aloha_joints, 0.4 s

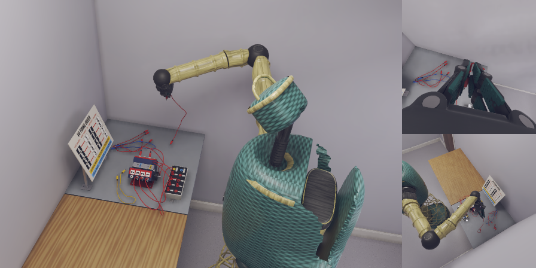R joints 133 62 43 110 70 96 119, 703 -552 447, 14 -63 -77, -98 -20 -2, 10. Torso joints 810. Base. Camera 56 934 1534, 21 -73 -65, -94 -34 8
[2.328, 1.091, 0.755, 1.928, 1.216, 1.676, 2.079, 0.09, 0.810, 0.000, 0.000, 0.000]

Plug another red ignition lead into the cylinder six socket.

[2.166, 0.989, 0.756, 1.946, 1.179, 1.622, 2.259, 0.00, 0.811, 0.000, 0.000, 0.000]
